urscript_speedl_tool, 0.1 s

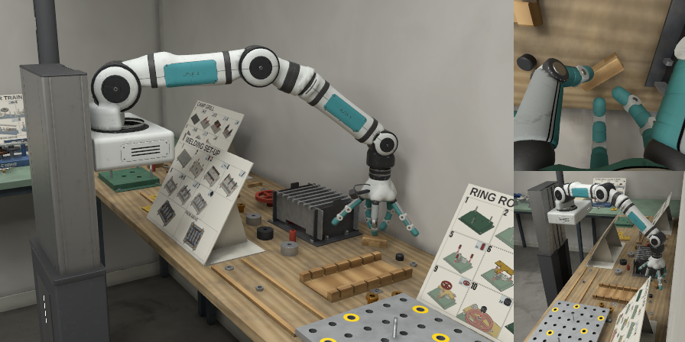R 345 598 1538, 0 100 0, 33 0 94, 34, tips 0 -25 147, 112 -37 129, 15 21 146, -15 21 146, -111 -36 131. Base. Camera 654, 0 27 96, 100 -1 0

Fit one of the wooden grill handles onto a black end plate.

speedl(in_tool([-0.001, -0.001, 0.100, 0.00, 0.00, 0.00]), a=5)
rq_move(200)
set_thumb([0.000, 0.000, 0.000])
set_index([0.000, 0.000, 0.000])
set_middle([0.000, 0.000, 0.000])
set_ring([0.000, 0.000, 0.000])
set_little([0.000, 0.000, 0.000])
set_base([0.000, 0.000, 0.00])
